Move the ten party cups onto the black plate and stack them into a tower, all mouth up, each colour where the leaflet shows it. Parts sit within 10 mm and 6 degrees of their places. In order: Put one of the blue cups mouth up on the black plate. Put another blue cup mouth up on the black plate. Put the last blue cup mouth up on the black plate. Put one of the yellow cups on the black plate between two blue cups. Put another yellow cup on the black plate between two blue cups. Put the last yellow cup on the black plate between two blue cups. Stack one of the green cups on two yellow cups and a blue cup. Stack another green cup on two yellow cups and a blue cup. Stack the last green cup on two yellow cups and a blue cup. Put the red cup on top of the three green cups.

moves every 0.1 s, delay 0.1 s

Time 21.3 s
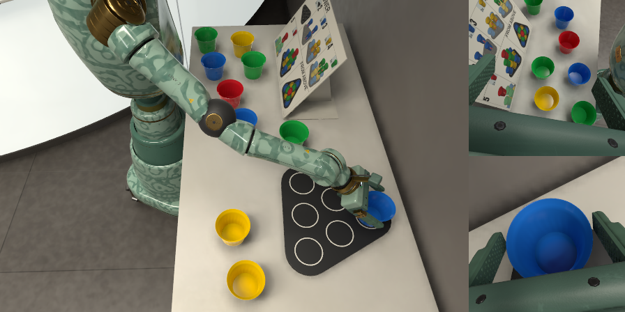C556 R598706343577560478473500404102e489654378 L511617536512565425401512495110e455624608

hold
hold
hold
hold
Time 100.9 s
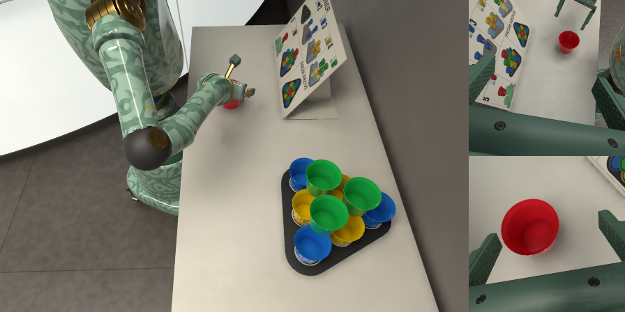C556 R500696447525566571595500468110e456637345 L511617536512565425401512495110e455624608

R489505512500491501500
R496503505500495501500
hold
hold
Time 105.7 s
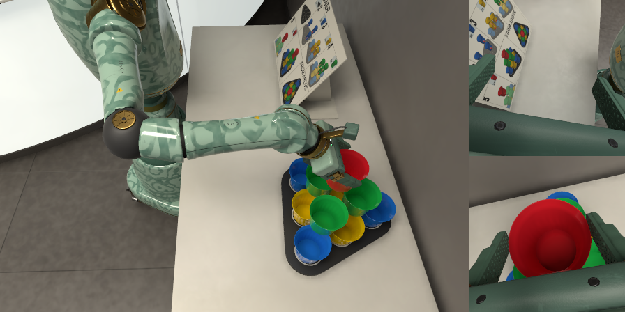C556 R567661346574567502502501400087e453620340 L511617536512565425401512495110e455624608

R501509495499505499500
R500504499
hold
hold
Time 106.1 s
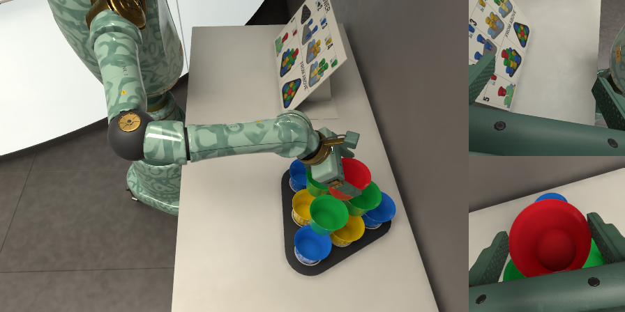C556 R568664344575566497496500400087e454622341 L511617536512565425401512495110e455624608

R499507502
R498513502e501499500
R498513502
R499508500
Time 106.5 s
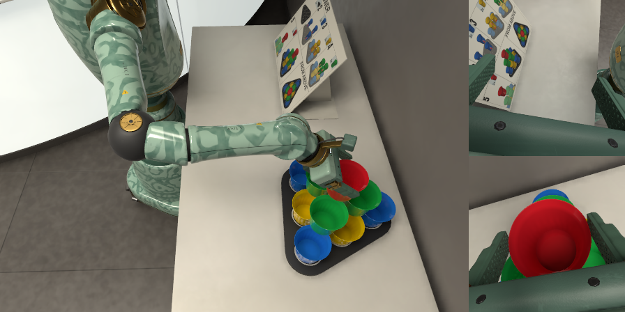C556 R567667344575566497496500400087e454622341 L511617536512565425401511495110e455624608

R498506500
R499503500500500501515
hold
hold
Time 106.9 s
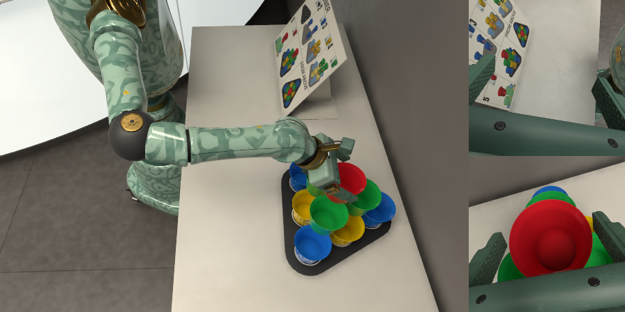C556 R567669344574567497496500400102e454622341 L511617536512565425401511495110e455624608

hold
hold
hold
R500487500
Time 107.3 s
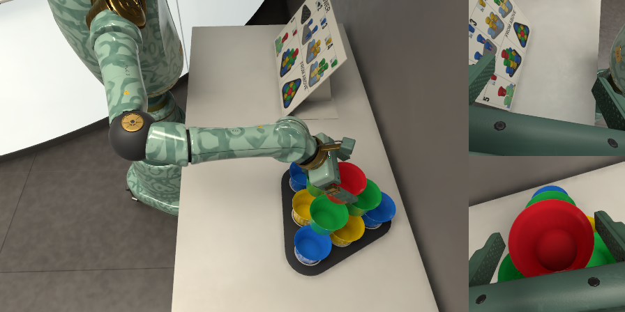C556 R567669344574567497496500400102e455622341 L511617536512565425401512495110e455624608

R498475500500501500500
R487470500500504500500
R475472500500507500508
R462476500500508501500
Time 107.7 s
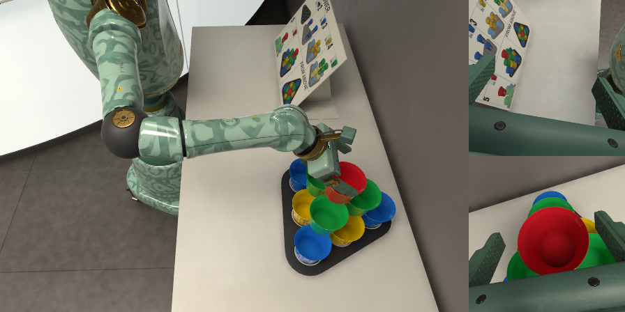C556 R564660344574567494492500400102e452619340 L511617536511565425401511495110e455624608

R455479500500508501500
R450483500501509502500
R449487500501509502500e460464503
R452490500501508502500
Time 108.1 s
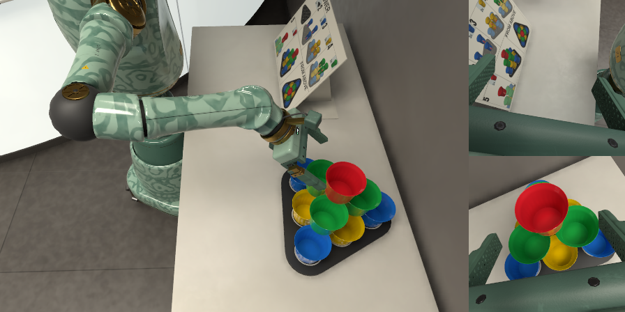C556 R545652344572568485480500402110e438604339 L511617536511565425401511495110e455624608

R457492500501507501500
R466496500500505501500
R475499500500503501500
R486501500
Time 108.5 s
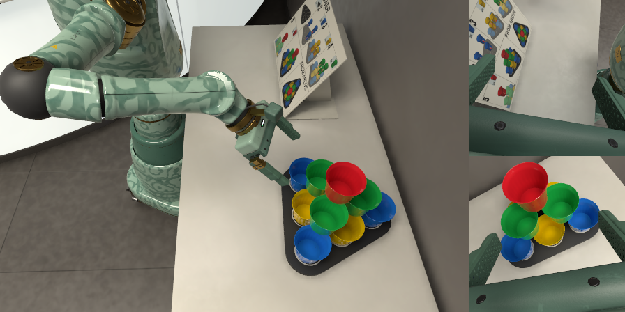C556 R529649345570568479471500404110e424593341 L511617536511565425401512495110e455623608

R495501500500501501500
hold
hold
hold
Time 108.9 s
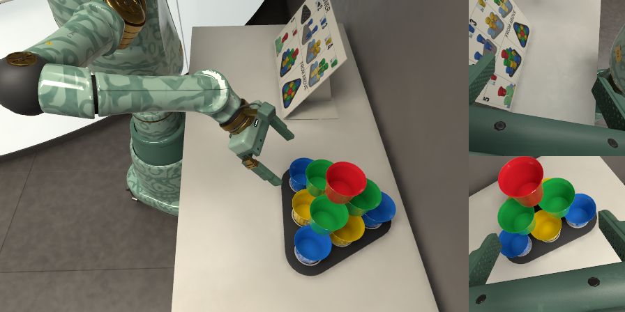C556 R527649345569569478470500405110e421591342 L511617536511565425401511495110e455623608

hold
hold
hold
hold
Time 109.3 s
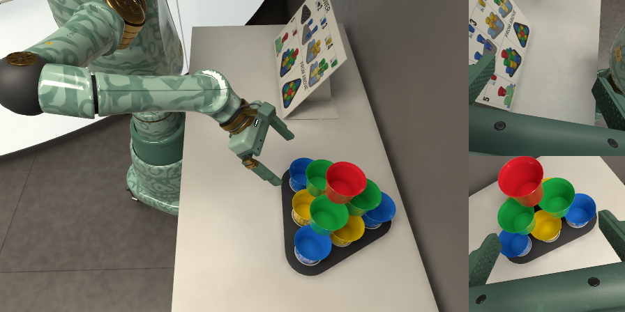C556 R527649345569569478470500405110e421591342 L511617536512565425401512495110e455623608

hold
hold
hold
hold
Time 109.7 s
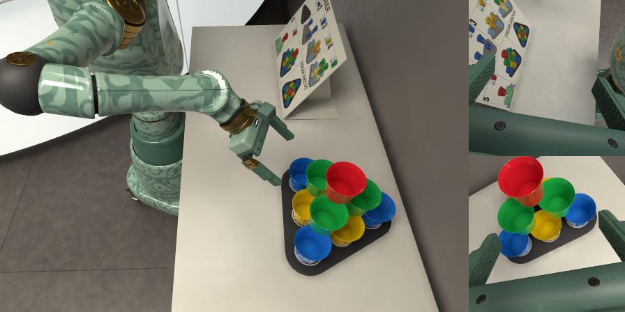C556 R527649345569569478470500405110e421591342 L511617536512565425401512495110e455623608

hold
hold
hold
hold
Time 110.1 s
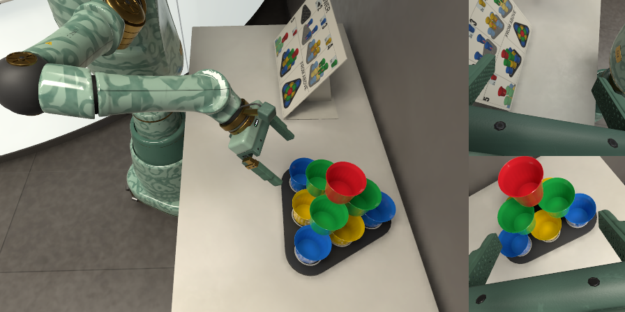C556 R527649345569569478470500405110e421591342 L511617536512565425401512495110e455623608

done
